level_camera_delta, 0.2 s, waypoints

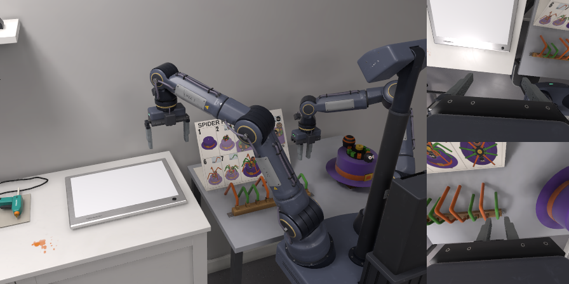R 377 873 1415, 2 100 -5, 94 0 35, 28. L -145 645 1138, 0 100 0, 93 0 38, 110. Base. Camera 1048, 0 50 87, 100 0 0

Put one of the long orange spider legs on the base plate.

R458519496500500501500 L500500500500500500500 B500500500
